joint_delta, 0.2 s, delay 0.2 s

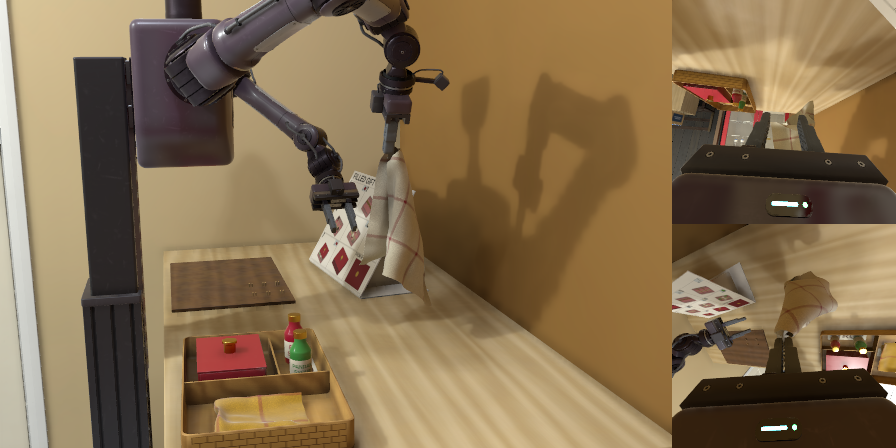R joints 126 43 -113 113 -61 32 -7, 444 -85 413, -2 34 -94, -11 -93 -34, 2. L joints 86 72 -121 110 -23 28 42, 407 163 203, 5 -79 -61, 100 6 1, 39. Torso joints 849. Base. Camera 5 -1583 573, 21 96 -20, 98 -22 -1

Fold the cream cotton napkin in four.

R500500500500500500500502 B500500500
